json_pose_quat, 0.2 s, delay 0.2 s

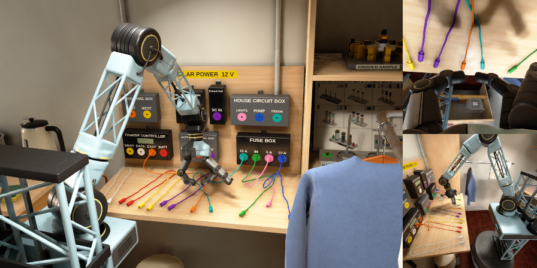R 548 -185 92, -28 -12 -95, 21 -98 6, 17, tips 0 -21 158, 30 125 157, 0 19 160, -30 125 157. Base. Camera -755 -720 836, 87 34 -35, 35 -94 -5
{"arm": {"position": [0.548, -0.185, 0.092], "rotation": [0.045, 0.983, 0.102, -0.148], "gripper": 0.017, "thumb": [0.000, -0.021, 0.158], "index": [0.030, 0.125, 0.157], "middle": [0.000, 0.019, 0.160], "ring": [-0.030, 0.125, 0.157]}, "base": [0.000, 0.000, 0.000]}

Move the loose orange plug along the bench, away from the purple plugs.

{"arm": {"position": [0.511, -0.179, 0.056], "rotation": [0.037, 0.986, 0.016, -0.159], "index": [0.030, 0.124, 0.158]}}
